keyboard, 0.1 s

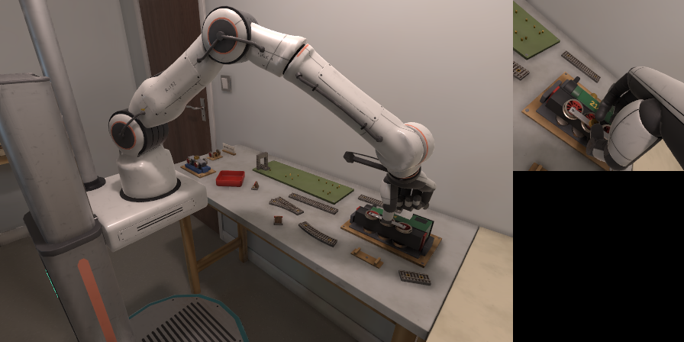R 365 440 629, 2 100 1, 65 -2 76, 0, tips 24 51 155, 27 80 157, 9 63 99, -14 59 89, -31 57 80. Camera 1376, -1 42 91, 100 2 0

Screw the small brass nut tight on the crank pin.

> thumb -2 -8 2 index -1 7 2
